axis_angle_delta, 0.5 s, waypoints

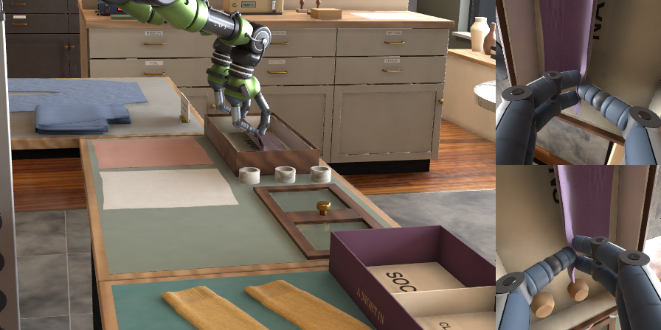R 546 22 76, 41 -3 -91, 91 -9 41, 0, tips 0 -11 143, 12 2 145, -12 2 145. L 563 237 74, 40 -4 -91, -91 9 -41, 0, tips 0 8 143, 12 -6 145, -12 -5 144. Base. Camera -121 -1893 545, 31 91 -27, 95 -31 2

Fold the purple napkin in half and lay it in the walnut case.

right position: -2.6 0.1 -2.4; rotation: 0.09 1.00 0.00 8.5; thumb: 0.0 0.5 -0.2; index: 0.0 -0.1 -0.2; middle: 0.0 -0.2 -0.2
left position: -2.4 0.3 -2.2; rotation: 0.10 0.99 0.05 8.2; thumb: 0.0 -0.3 -0.2; index: 0.0 0.2 -0.2; middle: 0.0 0.2 -0.1
base: 0.0 0.0 0.0
